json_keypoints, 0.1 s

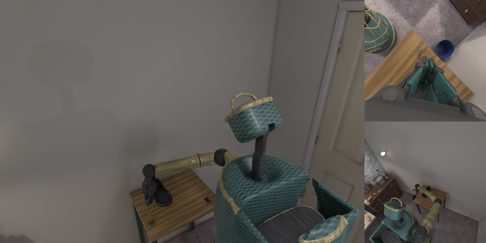R 654 313 176, -10 16 -98, 85 53 0, 1. Camera -470 522 1313, 82 -35 -45, -42 -91 -5
{"arm": {"points": [666.1, 294.1, 293.9, 644.7, 307.7, 176.1, 662.8, 319.0, 176.1]}}

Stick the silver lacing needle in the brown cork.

{"arm": {"points": [666.7, 295.1, 275.6, 639.7, 319.7, 160.9, 656.7, 330.2, 160.9]}}
